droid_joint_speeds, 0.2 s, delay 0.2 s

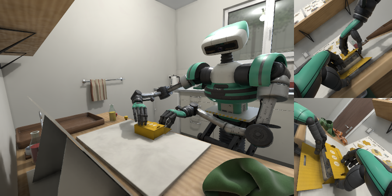R joints 56 50 -47 89 115 -53 -66, 569 -129 906, 21 42 -88, 20 87 46, 50, tips 15 14 125, 21 79 125, 4 78 125, -12 80 122, -28 82 109. L joints 35 9 -74 110 -52 -85 72, 463 -88 882, 71 2 -70, -70 -2 -71, 31, tips 15 -24 125, 21 -70 126, 4 -70 126, -12 -71 122, -28 -72 109. Torso joints 218. Base. Camera 877 510 1162, -46 -87 -16, -88 48 -5

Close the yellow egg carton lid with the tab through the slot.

[0.00, 0.00, 0.00, 0.00, 0.00, 0.00, 0.00, 0.50, 0.000, 0.000, 0.000, 0.000, 0.000, 0.000, 0.000, 0.000, 0.000, 0.000, 0.000, 0.000, 0.000, 0.000, 0.000, 0.18, -0.08, 0.28, 0.11, 0.46, -0.11, -0.31, 0.67, -0.001, -0.006, 0.001, 0.000, 0.000, 0.000, 0.000, 0.000, 0.000, 0.000, 0.000, 0.000, 0.000, 0.000, 0.000, 0.002, 0.000, 0.000, 0.00]
